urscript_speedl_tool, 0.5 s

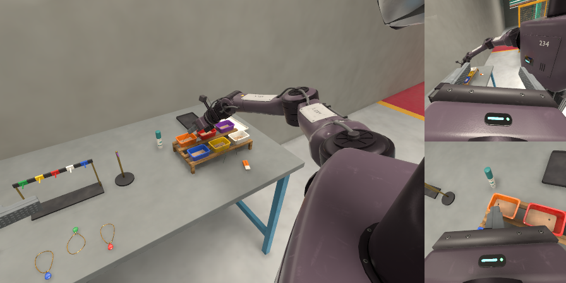R -96 588 898, -69 67 27, 50 17 85, 0. L -163 228 125, 73 7 68, 64 28 -71, 110. Base. Camera 730, 0 58 81, 100 0 0

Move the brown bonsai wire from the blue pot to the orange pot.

speedl(in_tool([-0.038, -0.005, 0.058, -0.19, 0.30, 0.20]), a=5) # right
rq_move(255) # right
speedl(in_tool([0.000, 0.000, 0.000, 0.00, 0.00, 0.00]), a=5) # left
rq_move(0) # left
set_base([0.000, 0.000, 0.000])
